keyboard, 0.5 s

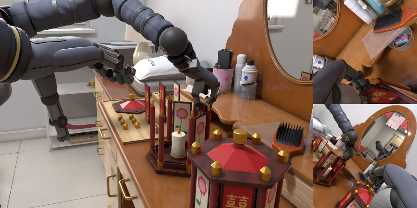R -94 140 413, 31 86 40, 53 -50 68, 96, tips 15 -12 123, 21 106 124, 4 106 125, -13 107 122, -28 104 102. L 136 294 834, -6 98 18, -95 0 -30, 1, tips 15 -38 124, 23 -54 125, 6 -54 125, -10 -43 56, -22 -42 51. Base. Camera 462, 0 32 95, 100 -1 0

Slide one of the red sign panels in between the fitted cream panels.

L> f7 w1 x1
